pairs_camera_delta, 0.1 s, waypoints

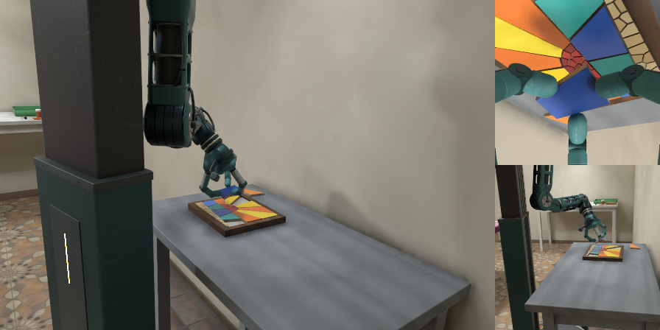R -60 81 1077, 16 83 53, -82 -18 54, 38, tips 0 -28 136, 23 13 136, -24 14 137. Base. Camera 1230, 4 -97 -25

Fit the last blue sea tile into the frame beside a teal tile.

position x=+9 y=+20 z=-27 rotation rx=-7.9 ry=-1.0 rz=+2.8 grip=-15 thumb thumb_x=+0 thumb_y=+3 thumb_z=-1 index index_x=-3 index_y=-2 index_z=-2 middle middle_x=+4 middle_y=-2 middle_z=-2 | base forward=+0 left=+0 turn_left=+0.0
